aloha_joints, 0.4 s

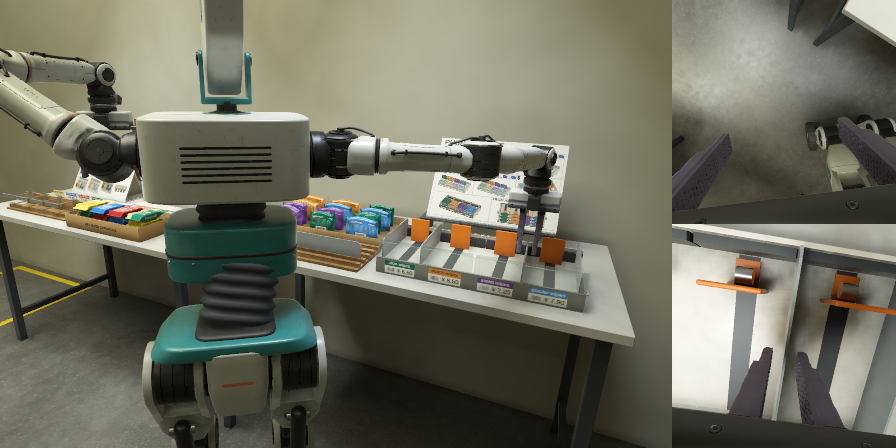R joints 93 108 -97 51 -88 86 -19, 123 -803 100, 0 0 -100, -60 -80 0, 28. L joints -23 125 36 107 123 -87 34, 396 332 292, 0 0 -100, 0 -100 0, 128. Torso joints 362. Base. Camera -916 -37 531, 93 -19 -30, -20 -98 2
[-0.402, 2.184, 0.620, 1.876, 2.143, -1.524, 0.602, 1.00, 1.615, 1.881, -1.696, 0.894, -1.528, 1.498, -0.340, 0.22, 0.362, 0.000, 0.000, 0.000]

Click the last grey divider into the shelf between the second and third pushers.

[-0.401, 2.184, 0.620, 1.876, 2.143, -1.524, 0.602, 1.00, 1.590, 1.979, -1.459, 1.223, -1.621, 1.686, -0.246, 0.22, 0.362, 0.000, 0.000, 0.000]
